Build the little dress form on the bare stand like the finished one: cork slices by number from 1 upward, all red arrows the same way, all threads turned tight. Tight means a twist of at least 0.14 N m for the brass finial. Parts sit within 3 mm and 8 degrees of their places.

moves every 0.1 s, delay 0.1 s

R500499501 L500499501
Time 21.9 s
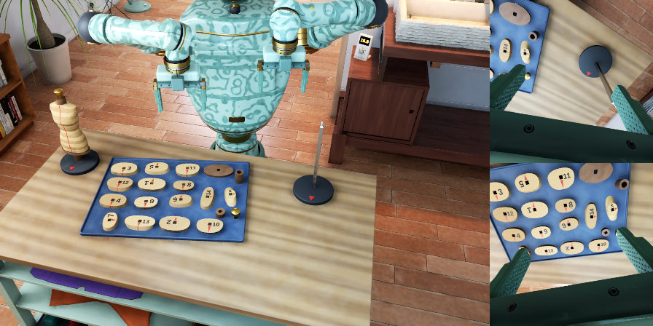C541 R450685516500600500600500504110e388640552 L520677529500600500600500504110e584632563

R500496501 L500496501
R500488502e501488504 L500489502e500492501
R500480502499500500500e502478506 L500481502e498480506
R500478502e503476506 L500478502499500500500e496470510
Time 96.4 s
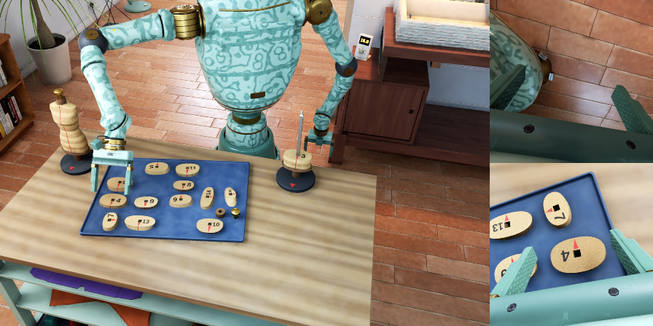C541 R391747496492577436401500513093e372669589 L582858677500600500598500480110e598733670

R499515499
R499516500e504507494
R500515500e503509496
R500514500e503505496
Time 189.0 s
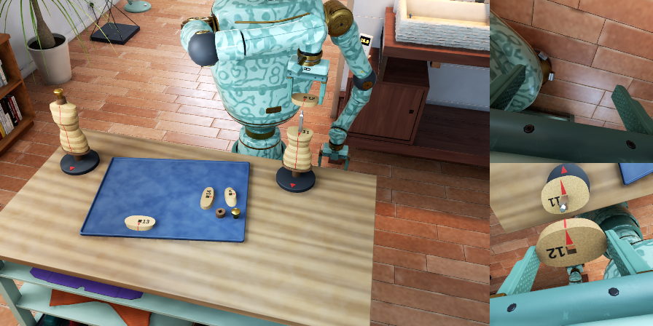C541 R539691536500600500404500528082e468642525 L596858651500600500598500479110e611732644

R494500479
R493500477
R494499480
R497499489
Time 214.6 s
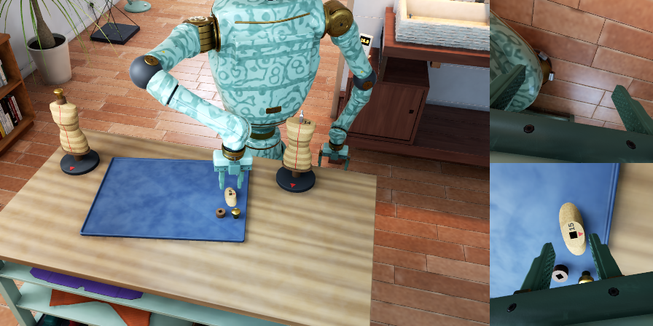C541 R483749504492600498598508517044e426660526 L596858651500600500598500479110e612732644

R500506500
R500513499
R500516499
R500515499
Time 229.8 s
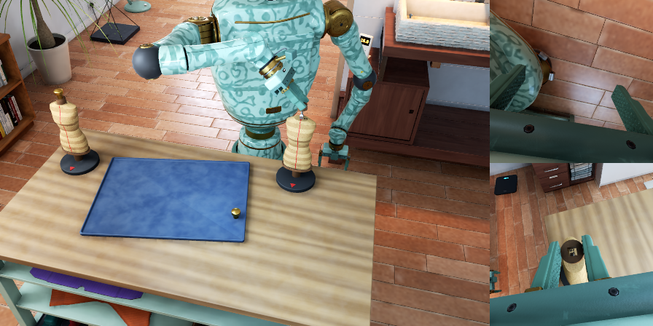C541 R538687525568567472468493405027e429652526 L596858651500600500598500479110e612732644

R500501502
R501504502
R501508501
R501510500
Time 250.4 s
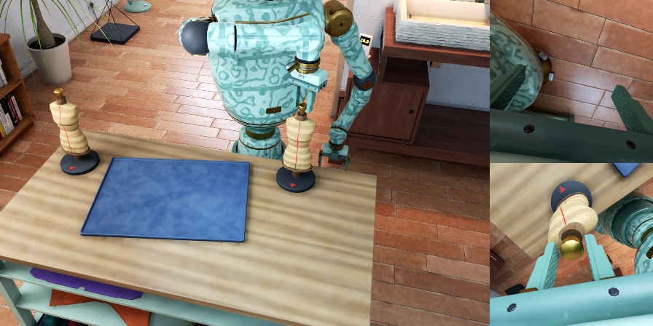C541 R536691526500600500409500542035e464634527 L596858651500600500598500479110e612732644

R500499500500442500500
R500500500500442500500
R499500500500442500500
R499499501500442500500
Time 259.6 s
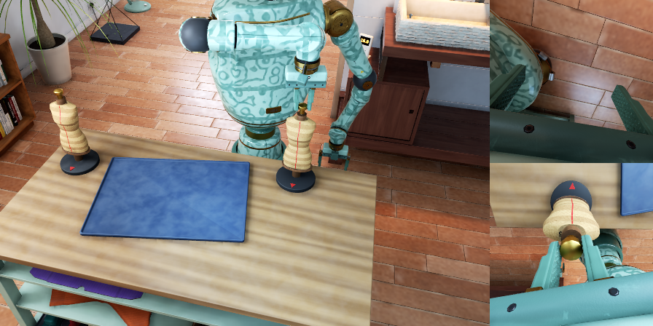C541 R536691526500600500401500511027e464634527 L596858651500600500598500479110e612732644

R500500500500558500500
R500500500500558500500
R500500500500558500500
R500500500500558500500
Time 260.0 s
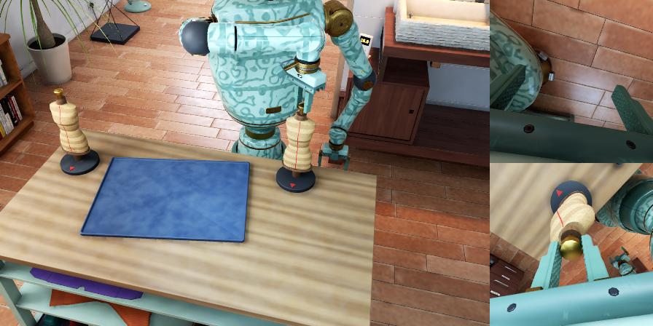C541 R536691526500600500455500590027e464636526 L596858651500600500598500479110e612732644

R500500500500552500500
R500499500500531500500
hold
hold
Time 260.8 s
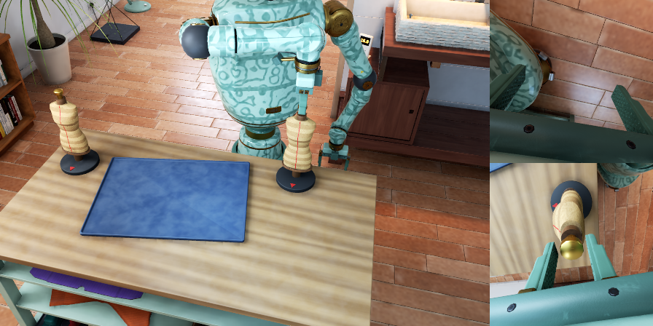C541 R536691526500600500515500599037e464637526 L596858651500600500598500479110e612732644

R500500501500461500500
R499500501500447500500
R499500500500442500500
R500500500500442500500
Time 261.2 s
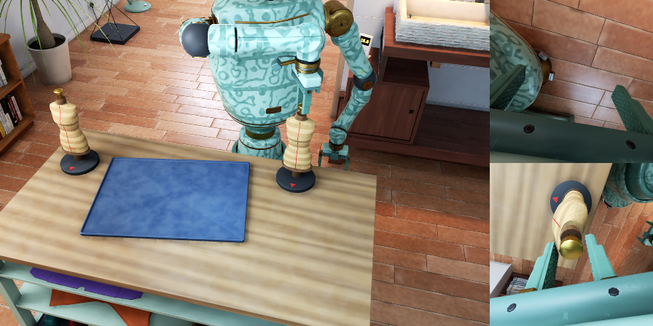C541 R536691526500600500455500589035e464635526 L596858651500600500598500479110e612732644

R500499501500442500500
R500499500500442500500
R500500500500442500500
R500500500500442500500
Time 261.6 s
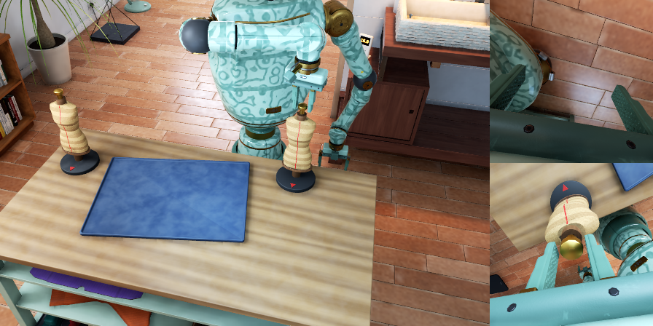C541 R536691526500600500405500532035e464634527 L596858651500600500598500479110e612732644

R499499500500442500500
R499499501500442500500
R500500501500442500500
R500500500500443500500
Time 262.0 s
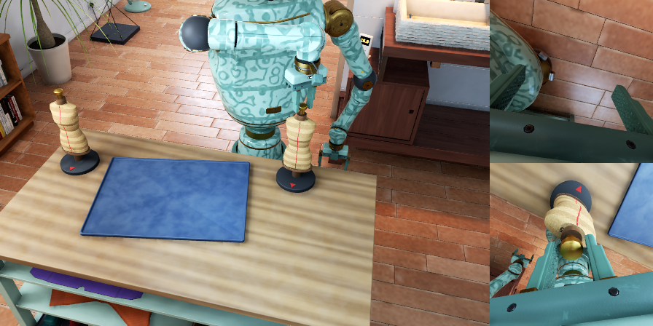C541 R536691526500600500422500437035e464632528 L596858651500600500598500479110e612732644

R500499500501443500500
R500499500501442500500
R500500500500442500500
R499500500500442500500
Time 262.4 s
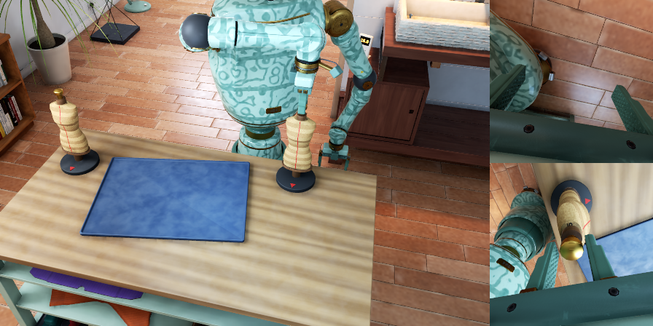C541 R536691526500600500488500401035e464631528 L596858651500600500598500479110e612732644

R499500500500442500500
R500499500500442500500
R500499501500442500500
R500500501500442500500
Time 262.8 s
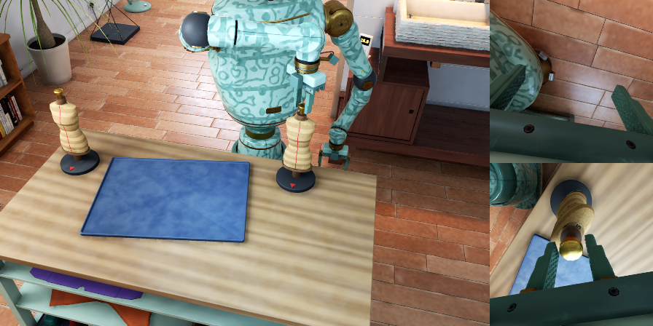C541 R536691526500600500577500437035e464630529 L596858651500600500598500479110e612732644

R500500500501442500489
R500499500501458500500
R500499500500482500500
hold
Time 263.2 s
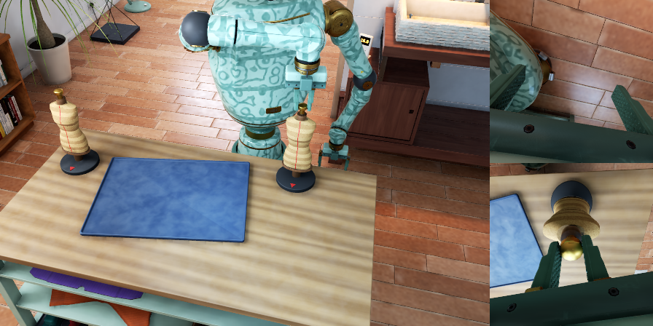C541 R536691526500600500600500499027e464630529 L596858651500600500598500479110e612732644

hold
R500499500500515500500
R500499500500539500500
R500499500500554500500
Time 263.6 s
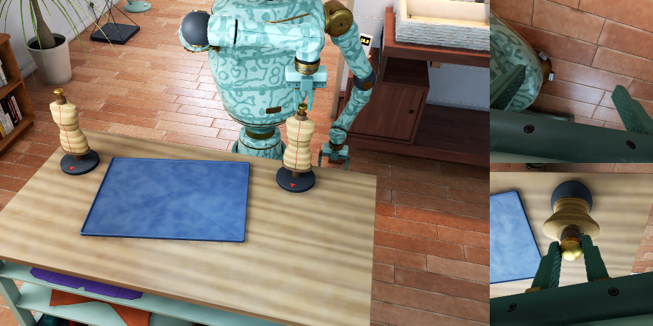C541 R536691526500600500599500486027e464630529 L596858651500600500598500479110e612732644

R500499500499558500500
R500499500499558500500
R500499500500558500500
R500499500500548500500
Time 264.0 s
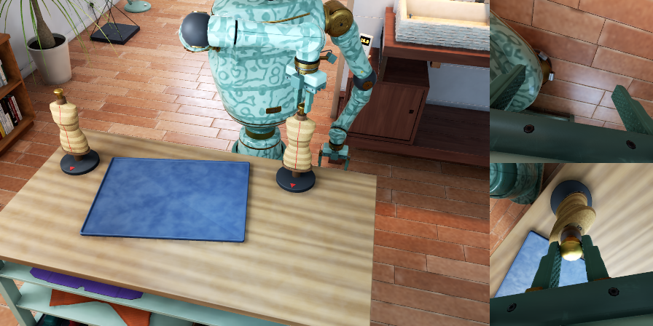C541 R536691526500600500561500421027e464631529 L596858651500600500598500479110e612732644

R500499500500532500500
R500499500500522500500
R500499500500519500500
R500499500500519500500
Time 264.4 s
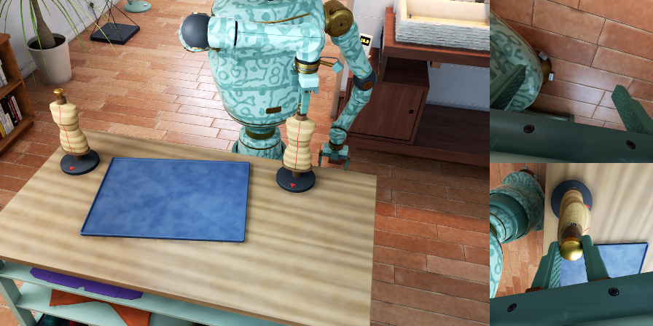C541 R536691526500600500510500400027e464631528 L596858651500600500598500479110e612732644

R500499500500519500500
R500499500499529500500
R500499500499545500500
R500499500500555500500
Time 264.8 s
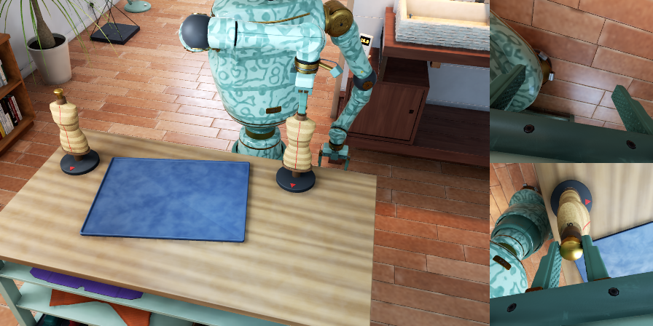C541 R536691526500600500474500403027e464632528 L596858651500600500598500479110e612732644

R500499500500557500500
R500499500500558500500
R500499500499558500500
R500499500499558500500
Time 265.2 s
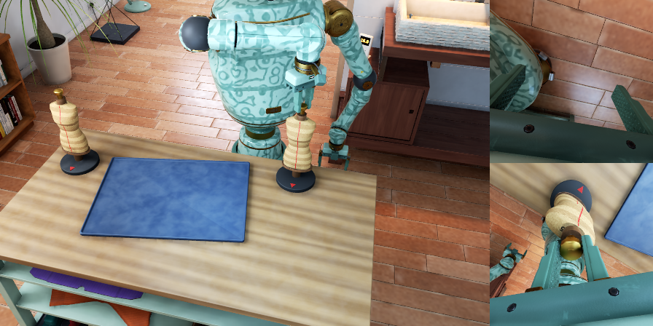C541 R536691526500600500410500456027e464633528 L596858651500600500598500479110e612732644

R500499501500558500500
R500499501500548500500
R500499500500532500500
R500499500500522500500
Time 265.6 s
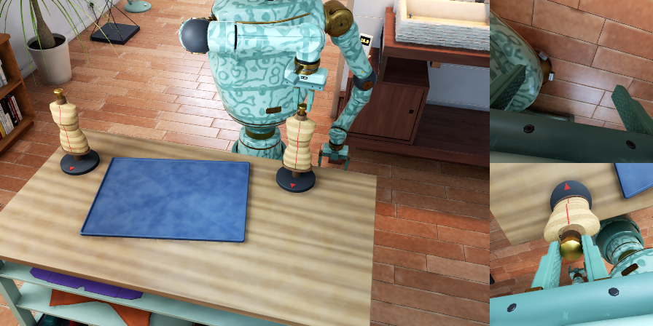C541 R536691526500600500407500537027e464634527 L596858651500600500598500479110e612732644

R500499500500519500500
R500499500500519500500
R500499500500519500500
R500499500499529500500
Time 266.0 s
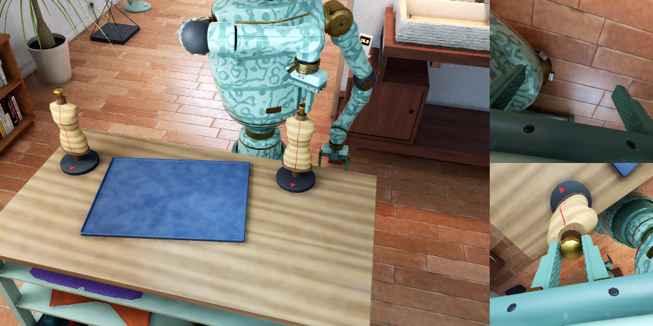C541 R536692526500600500426500567027e464635527 L596858651500600500598500479110e612732644

R500499500499545500500
R500499501500555500500
R500500500500557499500
R500499500500542499500
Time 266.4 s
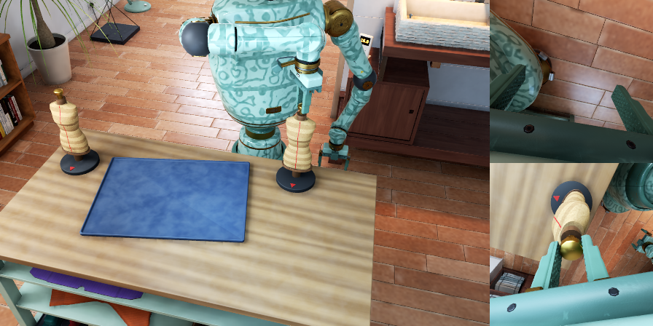C541 R536692526500600500487500599027e464637526 L596858651500600500598500479110e612732644

R500499500500519500500
hold
hold
R500499500500500500508
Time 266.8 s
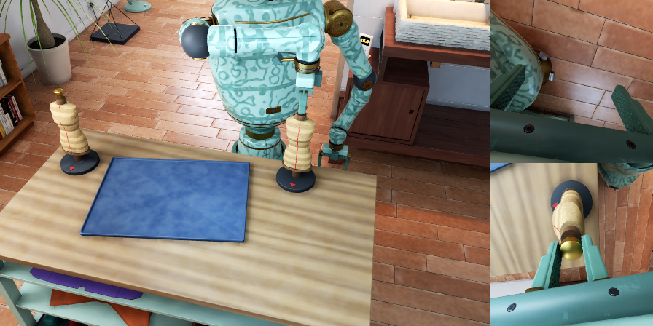C541 R536692526500600500515500599027e464637526 L596858651500600500598500479110e612732644

hold
hold
R500500501
R500500501500495500500
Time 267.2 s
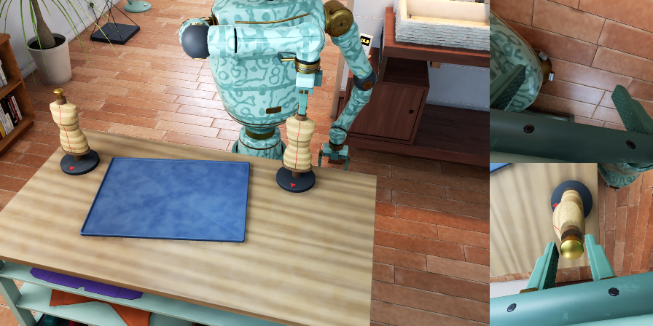C541 R536691526500600500515500599035e464637526 L596858651500600500598500479110e612732644

R500500501500477500500
R499500501500459500500
R499500501500452500500
R500499500500451500500
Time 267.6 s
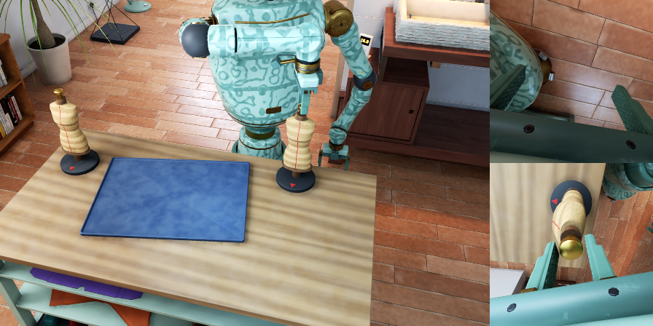C541 R536692526500600500481500598035e464636526 L596858651500600500598500479110e612732644

R500499500500451500500
R500500500500451500500
R500500500500450500500
R500499500500451500500
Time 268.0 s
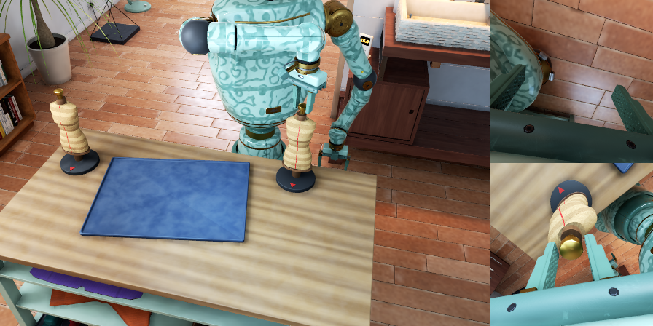C541 R536692526500600500414500551035e464634527 L596858651500600500598500479110e612732644

R499499501500451500500
R499500501500455500489
R500500500500474500500
R500500500500492500500
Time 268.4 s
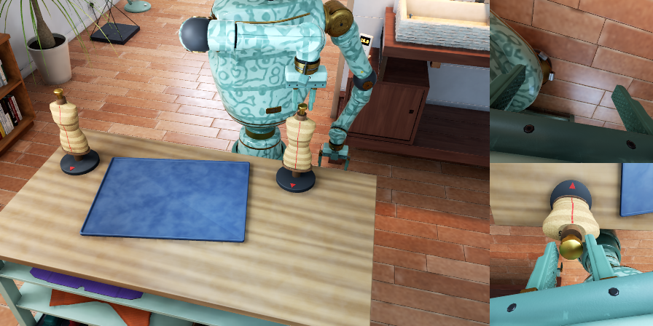C541 R536692526500600500401500490030e464633527 L596858651500600500598500479110e612732644

hold
R500500500500505500500
R500500500500523500500
R500500500500541500500
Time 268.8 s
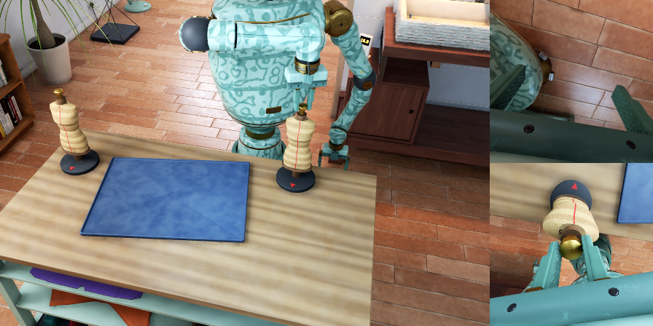C541 R536692526500600500401500485027e464633527 L596858651500600500598500479110e612732644

R500500500500548500500
R500500500499549500500
R500500500499549500500
R500500500500548500500
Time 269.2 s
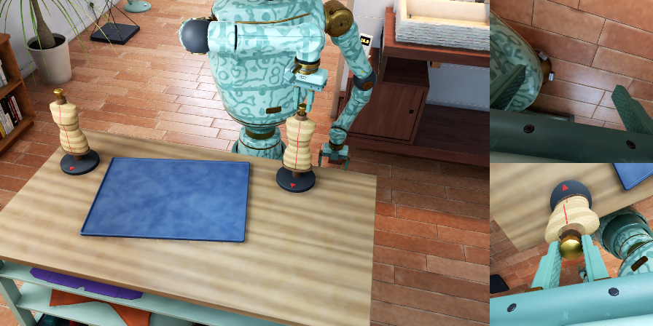C541 R536692526500600500419500559027e464635527 L596858651500600500598500479110e612732644

R499500500500549499500
R499500500500549499500
R499500500500549500500
R499500501500544501500
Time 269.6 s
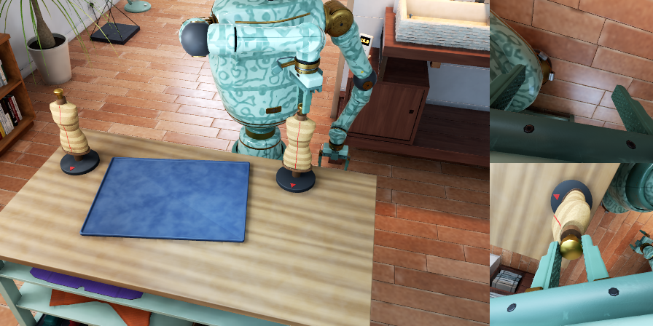C541 R536692526501600500471500596027e463636526 L596858651500600500598500479110e612732644

R500499501500481500500
hold
hold
hold
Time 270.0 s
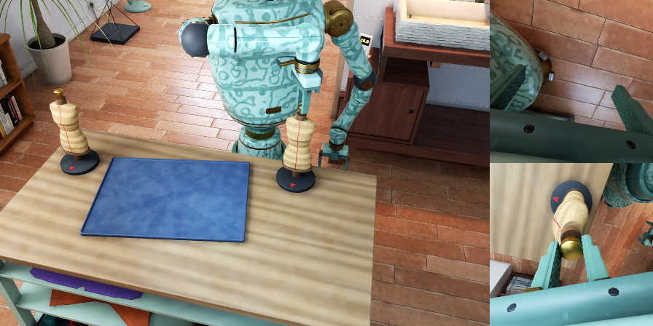C541 R536692526500600500474500596027e463636526 L596858651500600500598500479110e612732644

hold
R500499500500500500490
hold
hold
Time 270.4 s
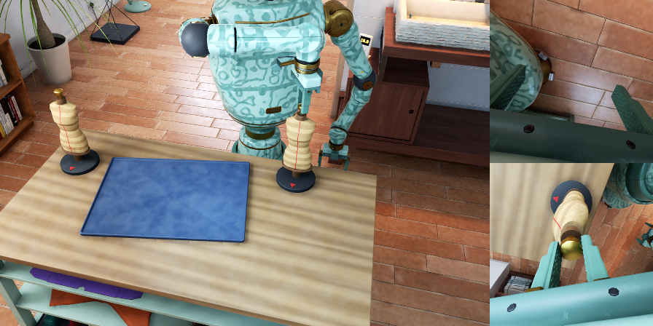C541 R536692526500600500473500596026e463636526 L596858651500600500598500479110e612732644

hold
R500499500500503499500
R500499500500508499500
R500499500500512500500
R500499500500513500500
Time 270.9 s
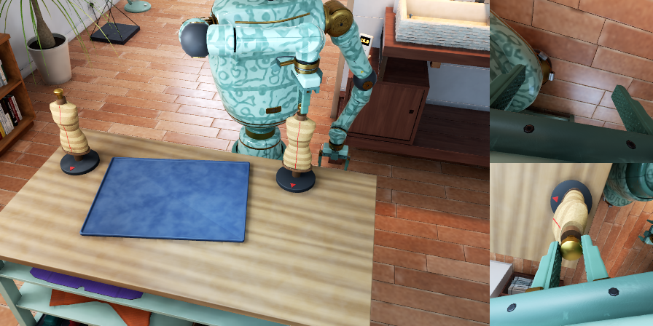C541 R536692526501600500479500598026e463636526 L596858651500600500598500479110e612732644

R500499500500510500500
hold
hold
R500499500500505500500
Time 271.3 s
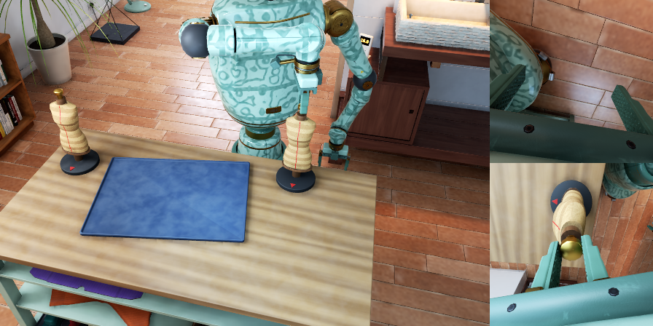C541 R536692526500600500492500600026e463637526 L596858651500600500598500479110e612732644

R500499500500508500500
hold
R500499500500502500500
hold
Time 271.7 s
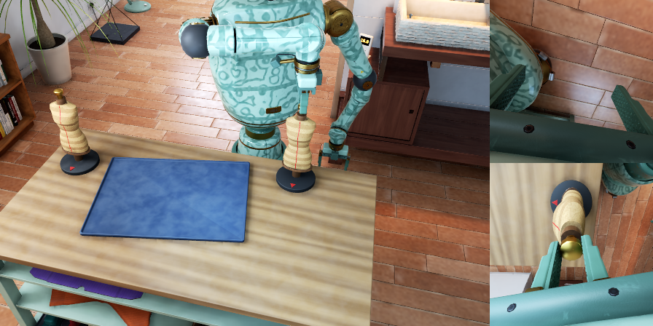C541 R536692526500600500499500600026e463637526 L596858651500600500598500479110e612732644

hold
R500499500500501500524
hold
hold
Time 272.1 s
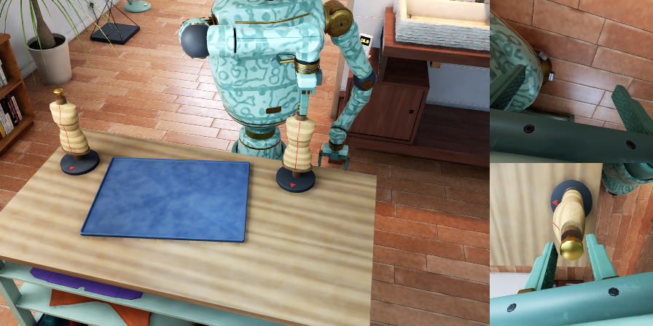C541 R536691526501600500500500600050e463637526 L596858651500600500598500479110e612732644

R500500501
R500495501
R500486501
R494477503
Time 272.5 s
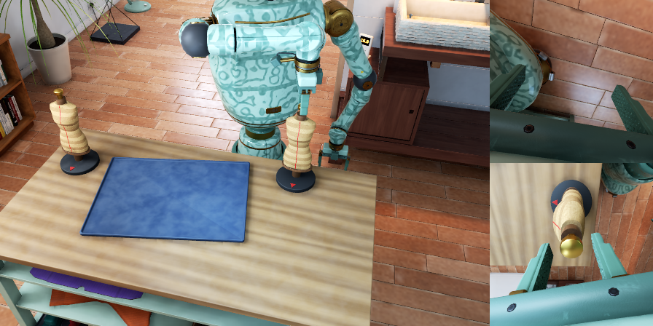C541 R536690526500600500500500600050e463636526 L596858651500600500598500479110e612732644

R484471508
R472475513
R462485517
R458492519
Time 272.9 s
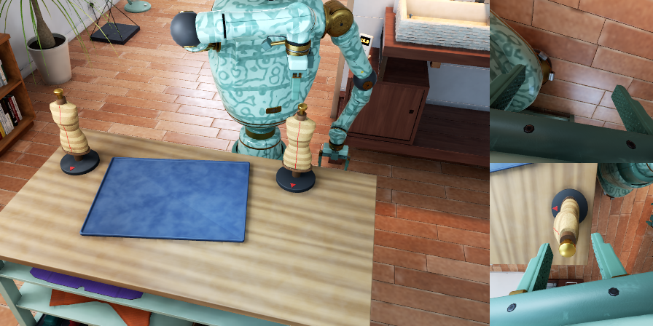C541 R527679530501600500500500600050e457630528 L596858651500600500598500479110e612732644

R459495519
R466496516
R475497511
R485498507
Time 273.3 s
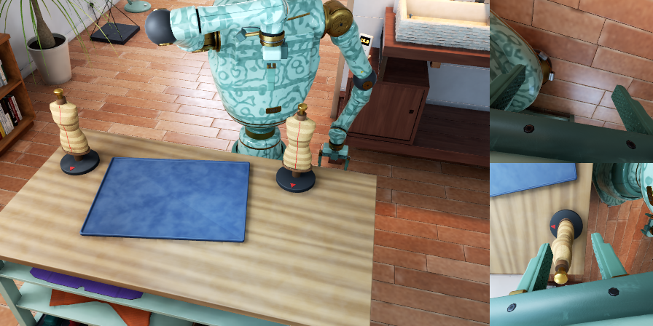C541 R511677538501600499500501600050e440630530 L596858651500600500598500479110e612732644

hold
R499500501
hold
hold
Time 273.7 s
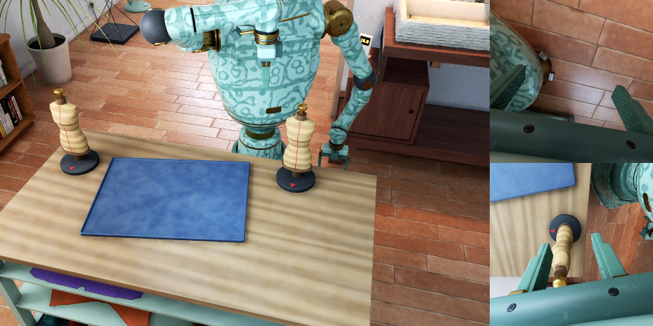C541 R509677539501600500500500600050e437630531 L596858651500600500598500479110e612732644

hold
hold
hold
hold
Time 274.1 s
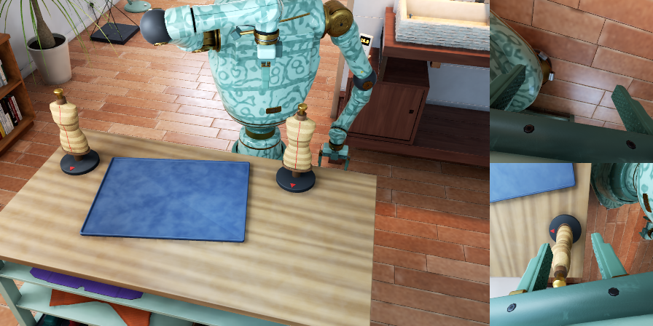C541 R509677539501600500500500600050e437630531 L596858651500600500598500479110e612732644

hold
hold
hold
hold
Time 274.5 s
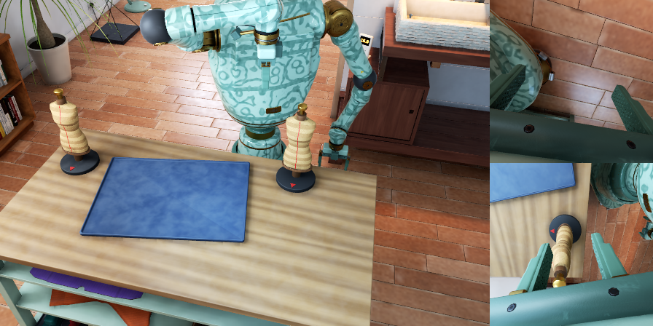C541 R509677539501600500500500600050e437630531 L596858651500600500598500479110e612732644

done
